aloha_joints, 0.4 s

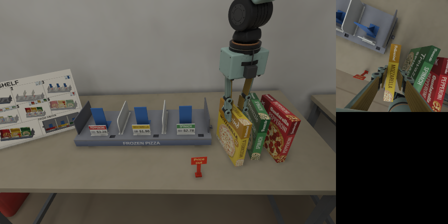R joints 57 22 130 -1 28 17, 321 -457 193, -1 0 -100, -96 -28 1, 32. Torso joints 130. Base. Camera 494 153 625, 10 -82 -57, -100 -8 -6
[1.001, 0.378, 2.275, -0.013, 0.491, 0.301, 0.18, 0.130, 0.000, 0.000, 0.000]

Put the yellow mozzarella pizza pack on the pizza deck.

[1.000, 0.268, 2.203, -0.010, 0.672, 0.298, 0.17, 0.130, 0.000, 0.000, 0.000]
